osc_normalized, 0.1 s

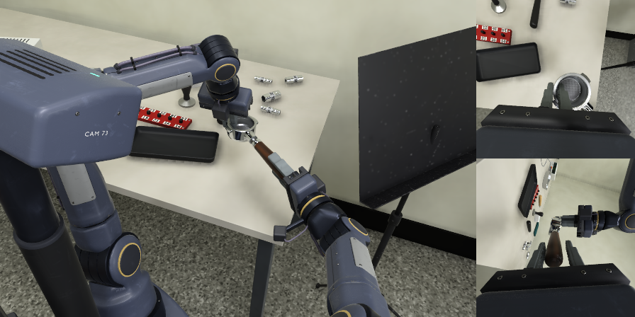R 429 117 184, 10 100 0, -32 3 95, 40. L 425 294 189, 29 22 -93, 61 -79 0, 9. Base. Camera -17 -347 761, 45 60 -66, 83 -56 4

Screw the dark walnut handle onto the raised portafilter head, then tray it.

[0.005, 0.003, -0.002, -0.041, -0.326, -0.001, 0.27, 0.000, 0.000, 0.000, 0.000, 0.000, 0.000, 1.00, 0.000, 0.000, 0.000]
